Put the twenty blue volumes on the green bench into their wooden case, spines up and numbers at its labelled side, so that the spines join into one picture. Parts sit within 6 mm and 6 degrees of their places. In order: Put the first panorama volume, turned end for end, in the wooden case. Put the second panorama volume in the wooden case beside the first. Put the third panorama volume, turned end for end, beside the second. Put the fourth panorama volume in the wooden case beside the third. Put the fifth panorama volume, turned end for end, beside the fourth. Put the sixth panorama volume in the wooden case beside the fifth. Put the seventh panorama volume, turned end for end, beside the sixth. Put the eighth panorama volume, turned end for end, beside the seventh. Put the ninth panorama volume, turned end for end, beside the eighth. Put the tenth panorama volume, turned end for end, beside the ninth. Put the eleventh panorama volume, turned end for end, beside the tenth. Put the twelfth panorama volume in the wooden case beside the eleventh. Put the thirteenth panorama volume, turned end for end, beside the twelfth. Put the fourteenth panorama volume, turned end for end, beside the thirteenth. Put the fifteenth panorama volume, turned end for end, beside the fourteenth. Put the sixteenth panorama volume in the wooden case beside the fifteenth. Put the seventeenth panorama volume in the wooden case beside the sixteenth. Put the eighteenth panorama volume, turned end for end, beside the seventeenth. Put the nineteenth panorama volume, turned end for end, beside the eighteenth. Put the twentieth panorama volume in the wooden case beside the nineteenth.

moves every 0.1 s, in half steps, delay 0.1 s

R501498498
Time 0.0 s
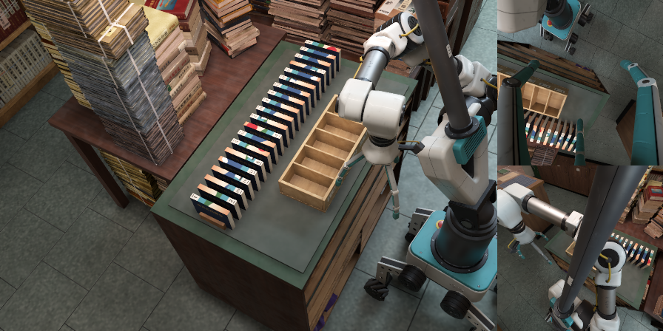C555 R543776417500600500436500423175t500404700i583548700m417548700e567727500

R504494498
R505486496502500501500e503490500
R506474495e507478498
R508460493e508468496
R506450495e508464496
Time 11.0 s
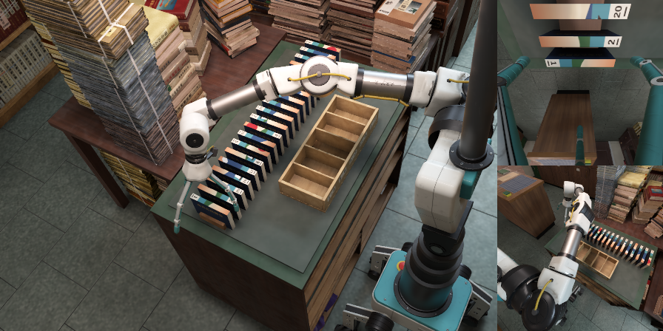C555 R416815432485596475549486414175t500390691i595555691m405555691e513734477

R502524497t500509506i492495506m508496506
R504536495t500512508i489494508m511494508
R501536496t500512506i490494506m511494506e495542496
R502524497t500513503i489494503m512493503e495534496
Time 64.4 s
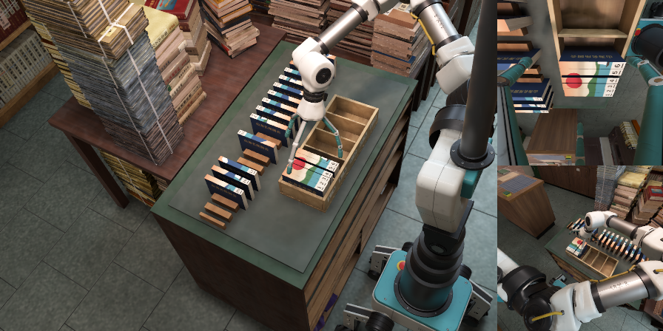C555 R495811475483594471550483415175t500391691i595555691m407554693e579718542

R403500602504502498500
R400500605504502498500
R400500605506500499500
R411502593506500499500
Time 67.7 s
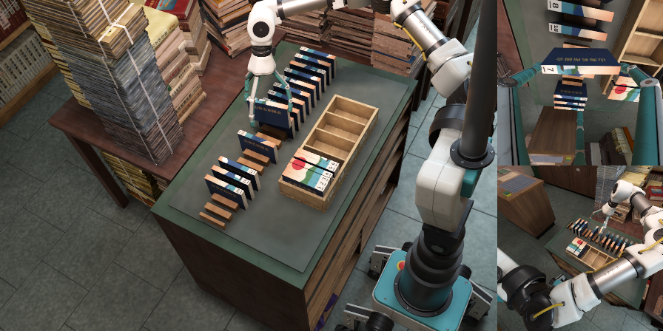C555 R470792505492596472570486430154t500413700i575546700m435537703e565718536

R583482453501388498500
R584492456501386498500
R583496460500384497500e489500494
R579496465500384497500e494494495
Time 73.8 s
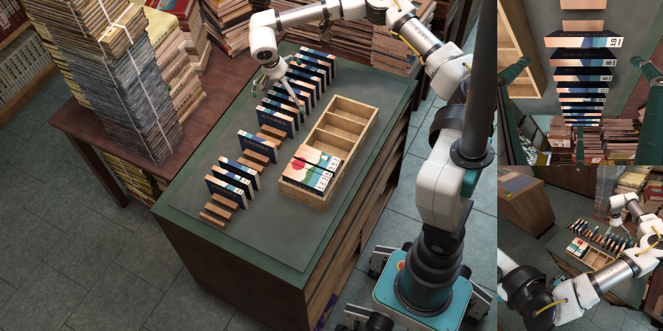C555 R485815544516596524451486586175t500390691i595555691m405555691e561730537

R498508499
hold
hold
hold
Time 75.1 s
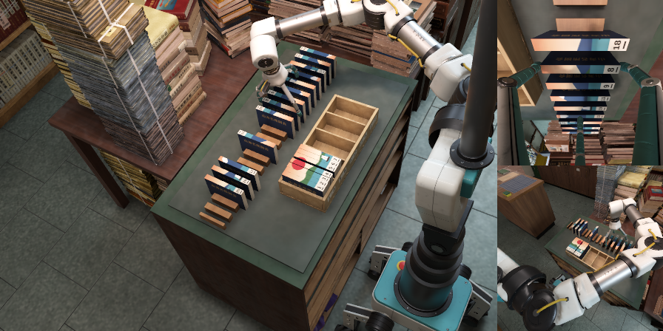C555 R485822544515596525451485586161t500413699i576546698m427542700e561734538

R501494496t500507503i487489504m508495503
R501486496i488490503
R502472497t500510502i488490503m506497501
R501442498i489489503
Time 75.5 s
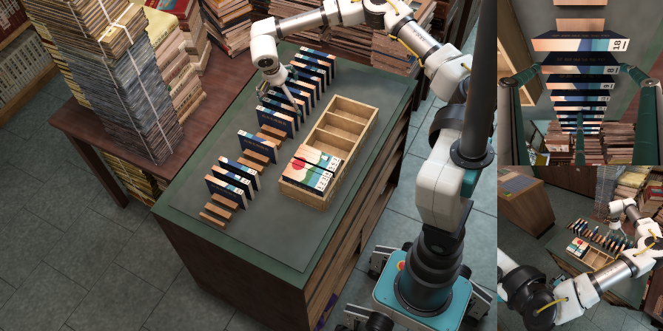C555 R485822544516596525451485586155t500412700i575545699m434538702e561733538

R501414496
R504384491500508500500t500508502e506446492
R512372481500518500500
R524378465500540500500
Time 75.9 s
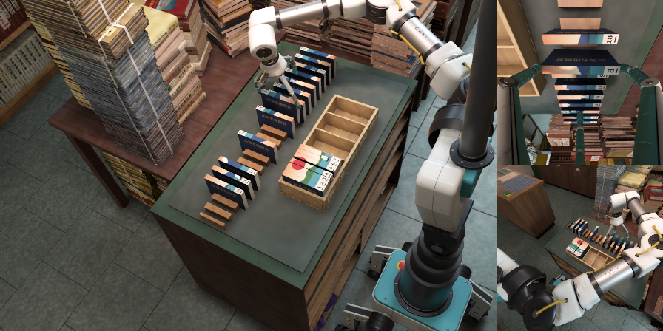C555 R486806544516596525453485587153t500413700i574546699m435537702e563724537

R536400449500562500500i490487503
R548432431500586500500
R553458417500602500500e510478497
R554480406498612499500e516482502
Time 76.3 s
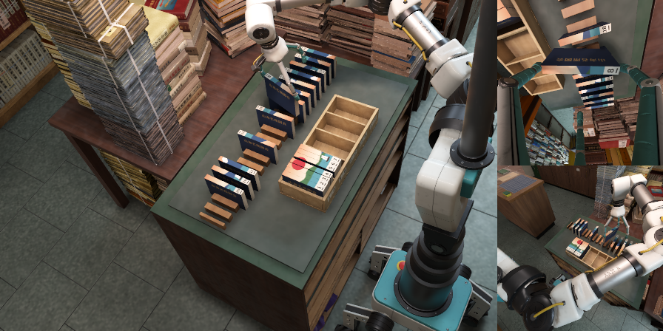C555 R493790534524596517491485598153t500412700i574546699m435537702e564719536

R551490403498616499500e520492507
R547496402498616499500e528500513
R541498403500616497500
R535498404498616499500i491486503
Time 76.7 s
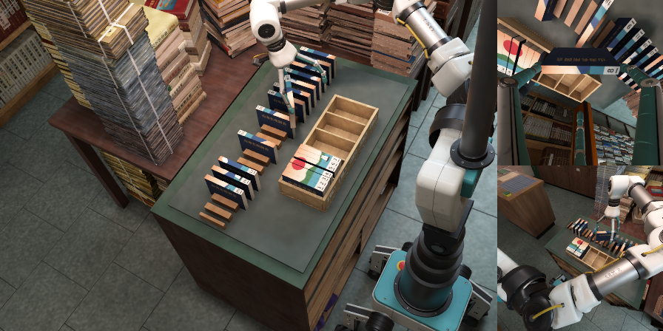C555 R501789518529596500549485586153t500412700i574546699m435537702e567717537

R530496405498616499500
R526496407500616500500
R522496409498616499500
R518496413497616500500
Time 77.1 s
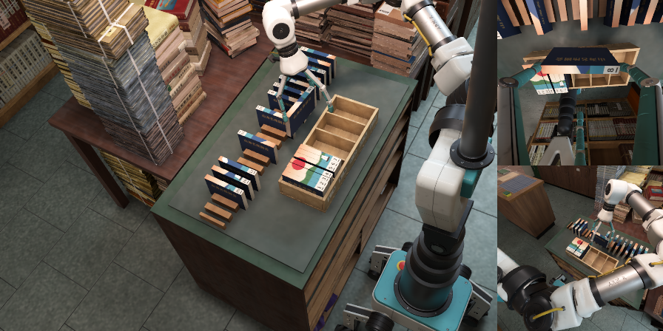C555 R506789498520596479596485525154t500412700i575545699m435537702e577718541

R516496419497616500500
R513496427500616500500
R512496431498614499500e555484507
R510498440498606499500e550476503
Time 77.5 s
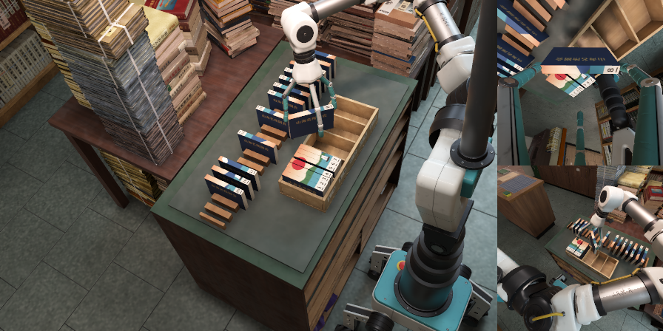C555 R507789484501596470589485456154t500412700i575545699m435537702e588717543

R510500450497592500500
R509506464499568502500
R505510476500546500500
R502512487
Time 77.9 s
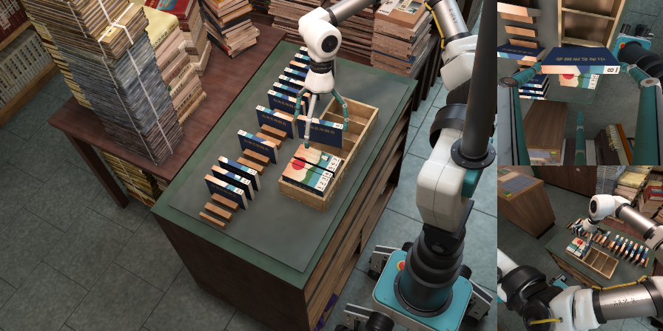C555 R508790476485595473555485418154t500412700i575545699m435537702e593713543

R499510494
R501504496500502500500
R501500498
hold
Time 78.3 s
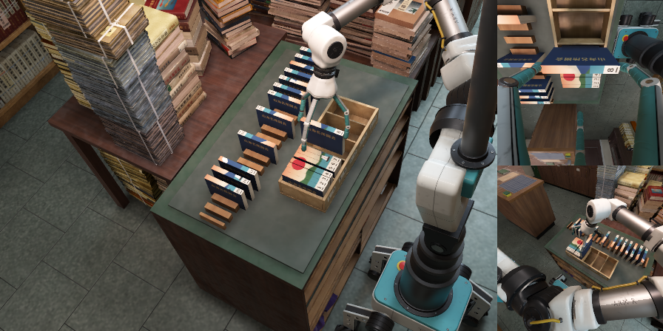C555 R508792475484595474549485414154t500412700i575545699m435537702e593713543

hold
hold
R504502498497500500500
R506506499496498502500
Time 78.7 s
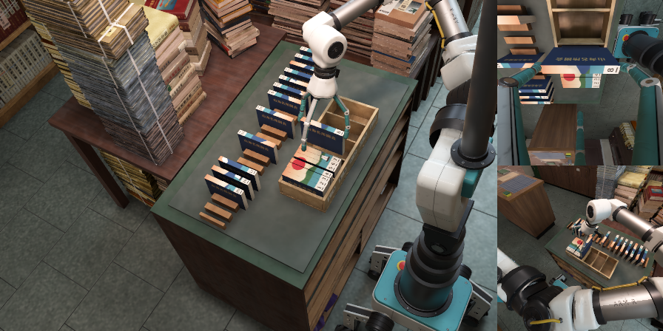C555 R508792476484595473549484414154t500412700i575545699m435537702e593713543

R507514500496498502500
R504518501496500502500
R499524494495500504500
R497526490491500506500
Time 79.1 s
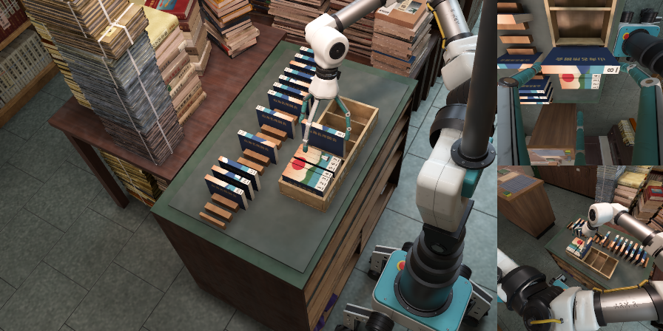C555 R508796476482594470550482415154t500412700i575544699m435537702e595717545

R496528492491500506500
R499528494494500505500
R499532494499500502500
R499536494503500500500e490510500
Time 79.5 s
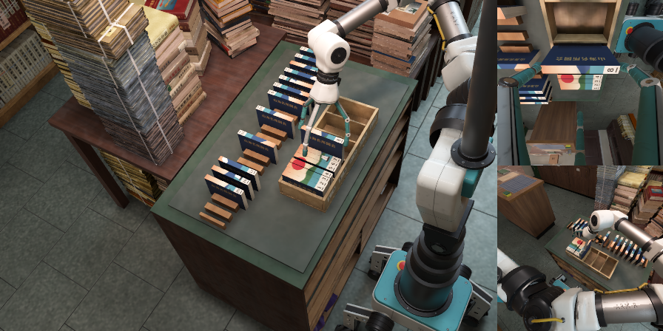C555 R508801475479592466550480416154t500412700i576544699m435537702e596721546

R498544493506500495500e478500499
R498552493509500494500
R498556493509500494500
R499554494508500496500
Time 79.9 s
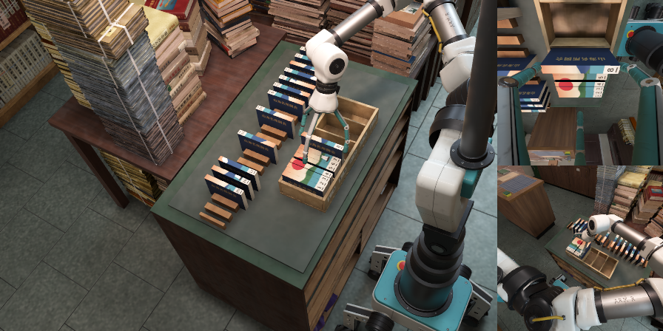C555 R507811474482594470550482415154t500412700i576544699m435537702e591721545

R501548496507500498500
R502538497
R500526497
R500514497
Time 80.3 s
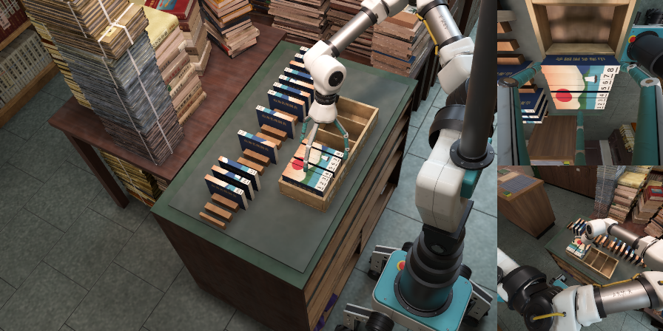C555 R507818474483595472550484415154t500412700i576544699m435537702e587723545

hold
R501500498501500498500
hold
hold
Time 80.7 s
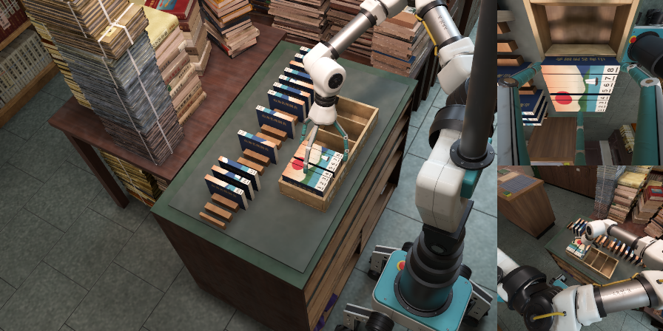C555 R507819474484595472550484415154t500412700i575544699m435537702e586724545

hold
R501500496t500504501i495493502
Rt500500499i500500501
Rt500499500i501500500m499501500
Rt500499500i501501500m498501500
R501492498t500498501i502501500m497502500
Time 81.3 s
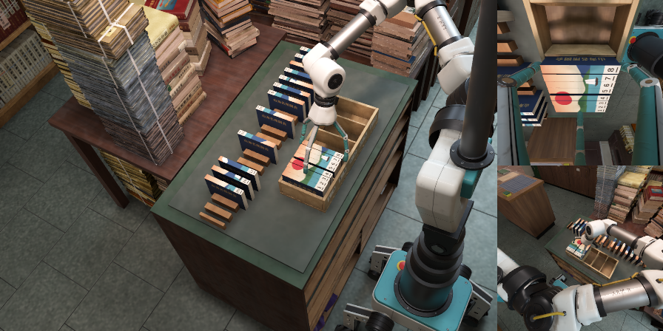C555 R507820474484595473550484415157t500410699i577546699m434538702e586724545

R501482498t500498501i502501500m497502500
R498462503t500492499i507503500m487507499
R492450514t500487496i510505497m481511495
R480454540t500484492i513507493m479512491e525494504
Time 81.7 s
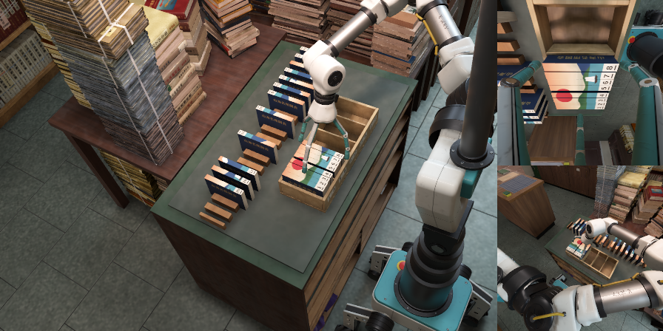C555 R507815475484595473550484415175t500401698i585549699m421546701e588722545

R468470569t500489493i510506493m484509491e522502504
R454486601m491505494e516512505
R444496623503502500500i503501498m496502497
R437498636i501500499
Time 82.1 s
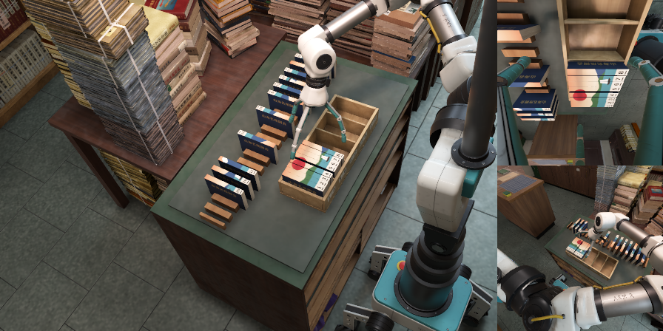C555 R499811491484595473550484415175t500390691i595555692m406554692e590723546

R436498640
R435498642503500500500
R435498639
R439500630504500501500
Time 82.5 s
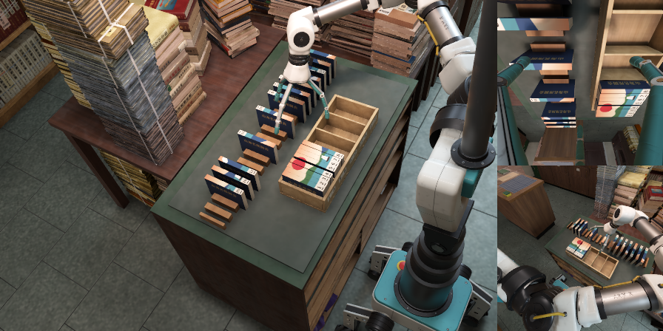C555 R488811517485595473549484414175t500390691i595555691m405555692e587727546

R448504611e456512492
R461514584e458514493
R474522553e471518495
R488524526503502500500
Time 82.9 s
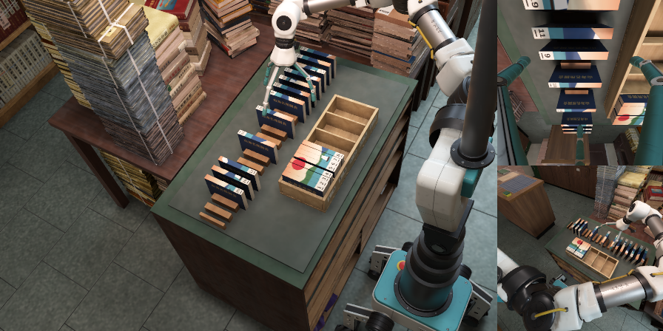C555 R480814534485595474549485414175t500390691i595555691m405555692e580730545

R496518509
hold
hold
hold
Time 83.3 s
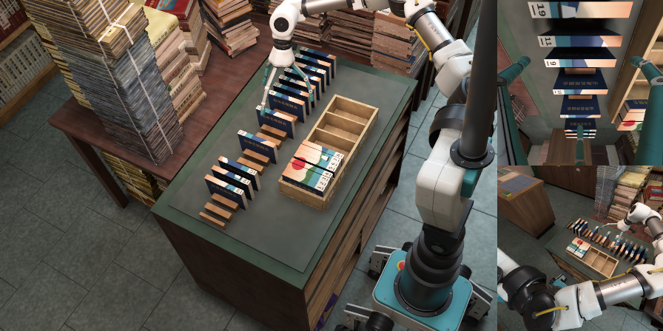C555 R480816536485596475549485414175t500390691i595555691m405555692e579731545

hold
R501508498t500506504i495497504m505497504
R500520497t500511507i490494507m510494507
R501528498t500512507i490494507m511494507
R501528496t500512504i490494504m511494504
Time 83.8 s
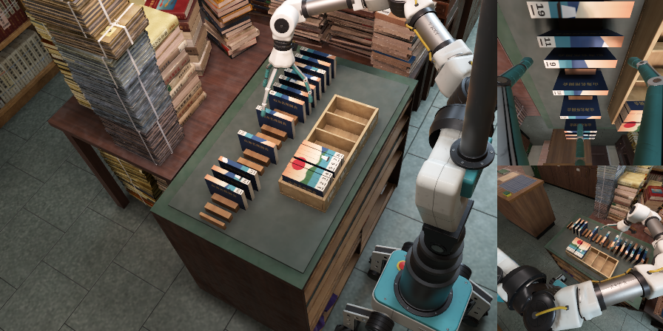C555 R480819536485596475549485414175t500399697i588551696m412551697e578732545

R501518496t500511502i491494502m509495502
Rt500511501i491495501m509494501
Rt500512500i490494500m510494500
R501498498t500502501i496497502m502499501
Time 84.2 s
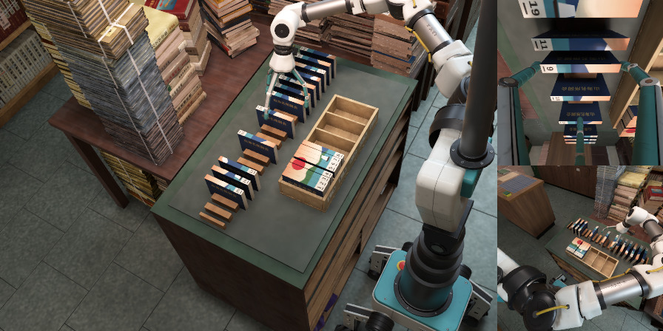C555 R480822536485596475549485414163t500412699i577545699m425543700e578734545

Rt500504502i490492504m505497502
R501494498t500506503i488489505m506497503
R501486496t500509502i487490503m509495502
R501474496t500510502i490490503
